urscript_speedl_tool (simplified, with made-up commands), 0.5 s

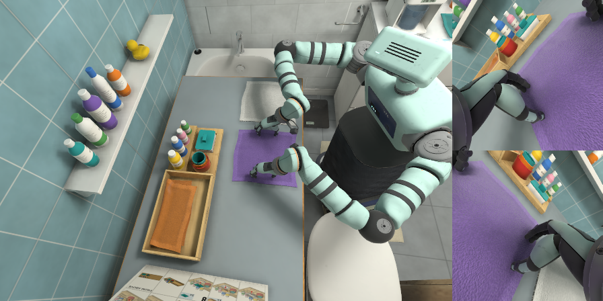R 78 871 567, 0 100 0, -99 0 15, 55, tips 12 5 105, 18 72 106, 3 73 105. L 50 871 376, 0 100 0, 99 0 -15, 55, tips 13 -5 105, 18 -73 105, 4 -73 105. Base. Camera 1693, -10 86 49, 99 11 0

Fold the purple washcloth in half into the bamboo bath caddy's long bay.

right: speedl(in_tool([0.003, 0.003, 0.002, 0.00, 0.00, 0.00]), a=5)
right: rq_move(81)
right: set_thumb([0.000, 0.000, 0.000])
right: set_index([0.000, 0.000, 0.000])
right: set_middle([0.000, 0.000, 0.000])
left: speedl(in_tool([-0.002, -0.003, 0.003, 0.00, 0.00, 0.00]), a=5)
left: rq_move(79)
left: set_thumb([0.000, 0.000, 0.000])
left: set_index([0.000, 0.000, 0.000])
left: set_middle([0.000, 0.000, 0.000])
set_base([0.000, 0.000, 0.000])
